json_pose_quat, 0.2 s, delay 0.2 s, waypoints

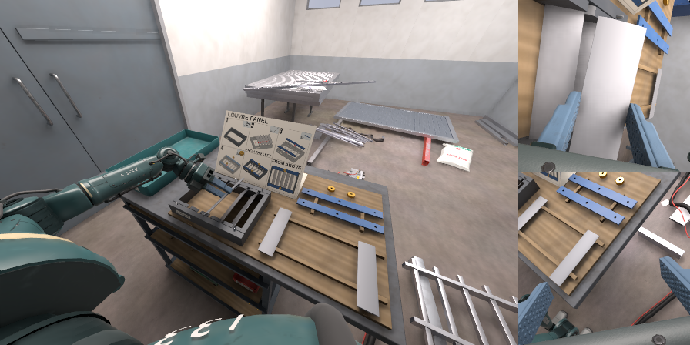R 348 -391 289, 53 48 -70, 64 -77 -5, 110. L 483 278 120, 17 -78 -60, -15 -62 77, 47. Base. Camera 111 28 539, 75 26 -61, 32 -95 0
{"right": {"position": [0.348, -0.391, 0.289], "rotation": [0.151, -0.871, -0.305, -0.356], "gripper": 0.110}, "left": {"position": [0.483, 0.278, 0.120], "rotation": [0.433, 0.894, -0.028, 0.111], "gripper": 0.047}, "base": [0.000, 0.000, 0.000]}

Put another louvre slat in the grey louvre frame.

{"right": {"position": [0.349, -0.391, 0.288], "rotation": [0.153, -0.868, -0.309, -0.357]}, "left": {"position": [0.514, 0.281, 0.083], "rotation": [0.431, 0.891, -0.026, 0.137], "gripper": 0.037}, "base": [0.000, 0.000, 0.001]}
